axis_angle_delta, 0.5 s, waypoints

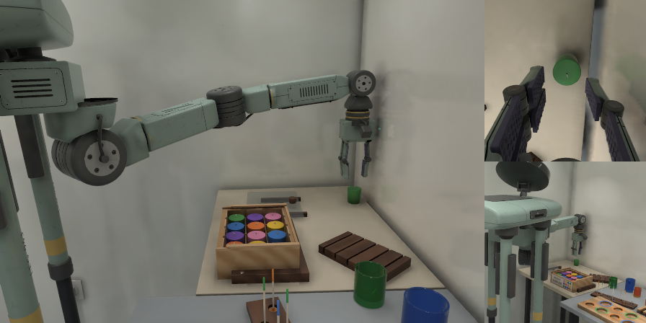R 904 51 97, 0 0 -100, 94 -34 0, 44. Base. Camera 299 -712 386, 32 91 -26, 94 -34 -4

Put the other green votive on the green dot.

position: 0.2 -0.1 -3.5; rotation: 0.50 -0.86 0.08 0.2
base: 0.0 0.0 0.0
